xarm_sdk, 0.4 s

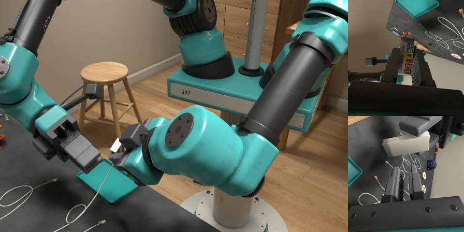R 736 -62 945, 14 93 -33, 37 27 89, 13. L 710 0 962, -21 -82 -53, 93 0 -37, 24. Camera 1086 300 1330, -75 -41 -52, -48 88 0
right.set_servo_cartesian([736.0, -61.6, 944.5, 110.5, -17.7, 165.1])
right.set_gripper_position(121)
left.set_servo_cartesian([709.9, 0.4, 962.3, -144.9, 49.3, 118.3])
left.set_gripper_position(219)

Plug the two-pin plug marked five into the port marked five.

right.set_servo_cartesian([735.0, -130.7, 987.7, 110.5, -17.7, 165.0])
right.set_gripper_position(269)
left.set_servo_cartesian([706.5, -4.7, 956.2, -158.4, 50.3, 106.0])
left.set_gripper_position(0)
